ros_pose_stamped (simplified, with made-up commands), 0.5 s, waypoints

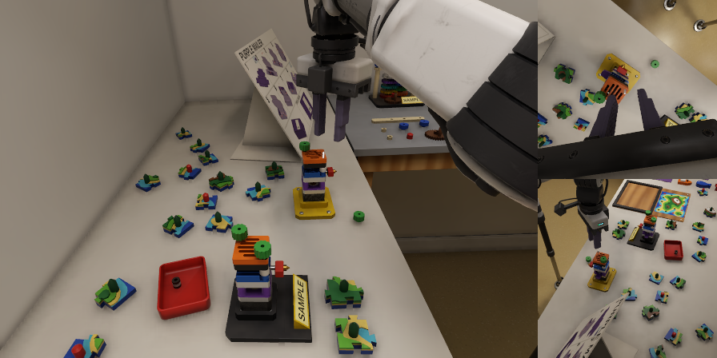R 607 -297 164, 1 -1 -100, -67 74 -1, 30. Base. Camera 740 219 386, -4 -86 -51, -100 8 -5
pose: {position: {x: 0.6071, y: -0.2967, z: 0.1644}, orientation: {x: -0.360, y: 0.933, z: -0.006, w: 0.000}}
gripper: {position: 0.0300}
base: {forward: 0.0000, left: 0.0000, turn_left: 0.000}

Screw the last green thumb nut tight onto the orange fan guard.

pose: {position: {x: 0.5645, y: -0.2562, z: 0.1238}, orientation: {x: -0.764, y: 0.646, z: -0.004, w: 0.001}}
base: {forward: -0.0002, left: 0.0000, turn_left: 0.000}
